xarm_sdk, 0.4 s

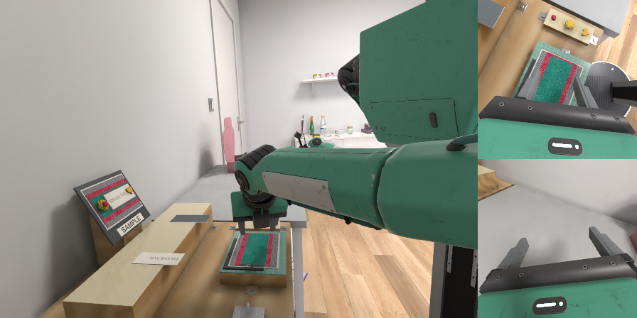R 288 -539 106, 94 -17 -28, -5 -92 38, 110. L 494 -37 79, -9 -59 -80, -99 13 1, 60. Base. Camera 631 518 354, -18 -97 -19, -98 20 -7
right.set_servo_cartesian([288.3, -539.3, 105.6, 126.5, -61.5, 46.9])
right.set_gripper_position(850)
left.set_servo_cartesian([493.5, -37.2, 79.5, 179.1, -36.5, -97.1])
left.set_gripper_position(462)
base.move(0.0, 0.0, 0.0)

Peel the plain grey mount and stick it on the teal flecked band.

right.set_servo_cartesian([288.4, -539.2, 105.6, 126.4, -61.5, 47.0])
left.set_servo_cartesian([521.0, -65.5, 94.8, 179.2, -36.4, -79.7])
base.move(0.0, 0.1, 0.0)
